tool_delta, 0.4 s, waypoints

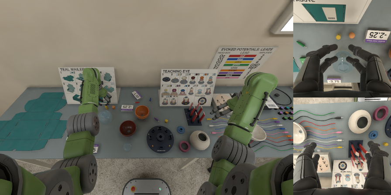R 451 565 339, 0 100 0, -100 0 0, 126, tips 18 -74 147, 18 74 147, -18 74 147, -18 -74 147. L -308 666 508, 0 100 -1, 100 0 0, 26, tips 18 23 145, 18 -19 145, -18 -19 145, -18 19 145. Base. Head 0 50. Camera 785, 0 77 64, 100 0 0

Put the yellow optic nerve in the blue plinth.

L505479528500501500510t500503501i500493501m500493501r500507501 E499500
